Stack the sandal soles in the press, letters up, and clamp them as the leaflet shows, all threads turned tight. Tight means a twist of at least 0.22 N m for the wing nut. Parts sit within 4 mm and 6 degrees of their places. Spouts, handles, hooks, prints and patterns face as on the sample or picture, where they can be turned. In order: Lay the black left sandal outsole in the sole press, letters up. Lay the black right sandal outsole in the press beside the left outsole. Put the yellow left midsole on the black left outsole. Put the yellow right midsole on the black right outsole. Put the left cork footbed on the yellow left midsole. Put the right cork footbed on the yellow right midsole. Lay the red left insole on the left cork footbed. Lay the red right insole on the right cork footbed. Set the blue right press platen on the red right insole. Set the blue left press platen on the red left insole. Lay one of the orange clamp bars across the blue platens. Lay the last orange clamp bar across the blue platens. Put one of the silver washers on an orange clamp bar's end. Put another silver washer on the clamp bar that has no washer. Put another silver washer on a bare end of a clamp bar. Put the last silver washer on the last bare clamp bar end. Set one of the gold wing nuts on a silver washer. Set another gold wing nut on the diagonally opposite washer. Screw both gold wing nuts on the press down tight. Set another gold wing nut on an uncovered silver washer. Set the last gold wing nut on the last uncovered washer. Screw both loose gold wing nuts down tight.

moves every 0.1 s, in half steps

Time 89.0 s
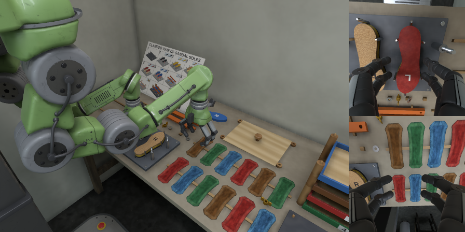C536 R519644416500600500574500432057t518464638i518537637m482537637r482463637e459595369 L456662449500600500424500565066t519541647i518459647m482459647r482541647e385622426

hold
hold
L494496503
L490494504
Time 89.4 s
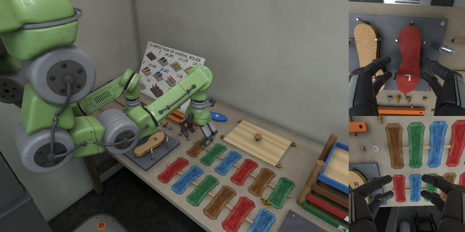C536 R519644416500600500574500432057t518464638i518537637m482537637r482463637e459595369 L455662449500600500424500565066t519541647i518459647m482459647r482541647e385622426

L490482501
L492474497
L495480497
hold
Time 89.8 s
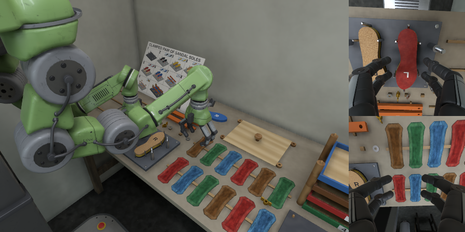C536 R519644416500600500574500432057t518464638i518537637m482537637r482463637e459595369 L454658449500600500424500565066t519541647i518459647m482459647r482541647e384620426

hold
hold
L496466501t500497500i500503500m500503500r500497500
L491436508t500498500
L471440537t500494499i500509499m500509499r500491499
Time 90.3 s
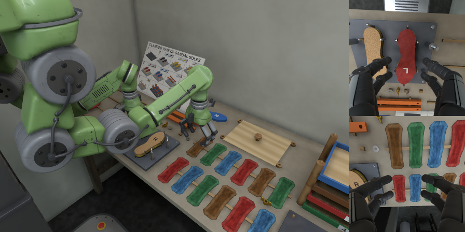C536 R519644416500600500574500432057t518464638i518537637m482537637r482463637e459595369 L454651450500600500424500565063t519539647i518461647m482460647r482540647e385617427

L447464569t500497500i500503500m500503500r500497500
L433490587t500495499i500506499m500506499r500494499
L430510592t500500501i500499500m500499500r500501500
L428520594
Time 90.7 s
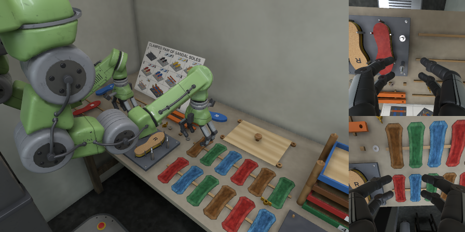C536 R519644416500600500574500432057t518464638i518537637m482537637r482463637e459595369 L441648467501600500424501565053t519535646i518466646m482466646r482534646e380613428

L428526594501502501500
L430526592
R499498499 L425524591
L416524580
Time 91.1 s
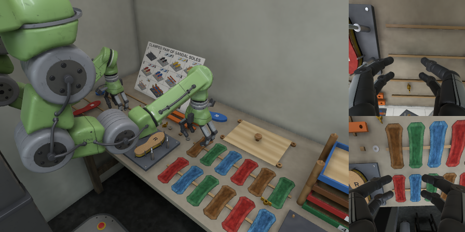C536 R519644416500600500574500432057t518464638i518537637m482537637r482463637e459595369 L426653487501600499425501566056t519536647i518464646m482464646r482536646e377615432

L407524570
L399522558
L394522549501502501500
L390524545
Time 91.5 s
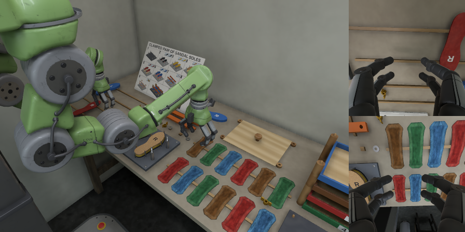C536 R519644416500600500574500432057t518464638i518537637m482537637r482463637e459595369 L405658500501600499425501566056t519536647i518464646m482464646r482536646e374617433

L393526542
L400524538
L412522533
L429518526
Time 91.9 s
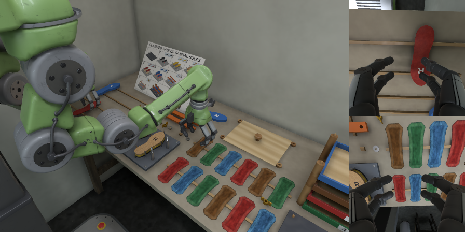C536 R519644416500600500574500432057t518464638i518537637m482537637r482463637e459595369 L383664508501600499426501567056t519536647i518464646m482464646r482536646e371617435

L447512518
L471504510
hold
L499500499
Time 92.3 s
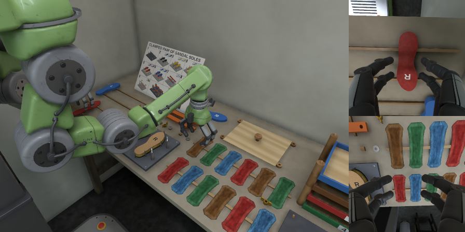C536 R519644416501600500574500432057t518464638i518537637m482537637r482463637e459595369 L376665511500600500426500567056t519536647i518464646m482464646r482536646e370618436

hold
hold
L501506499
L501516499
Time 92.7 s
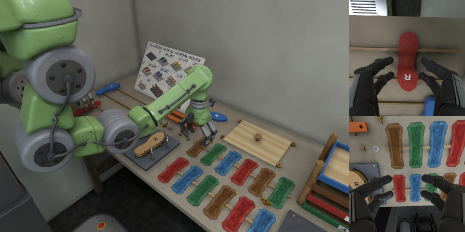C536 R519644416501600500574500432057t518464638i518537637m482537637r482463637e459595369 L376666511500600500425500567056t519536647i518464646m482464646r482536646e370618436

L501520499
L500520497501502499500
L500516497
L500510497
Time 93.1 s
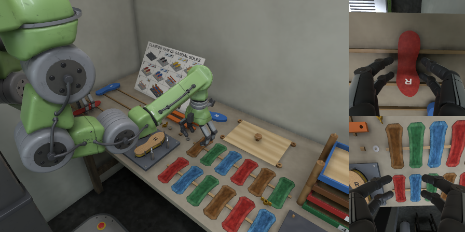C536 R519644416501600500574500432057t518464638i518537637m482537637r482463637e459595369 L377670511500600500426500567056t519536647i518464646m482464646r482536646e370619435

L499504499
hold
hold
Lt500496499i500502500m500502500r500497500
L499500499t500491499i500508500m500508500r500492500
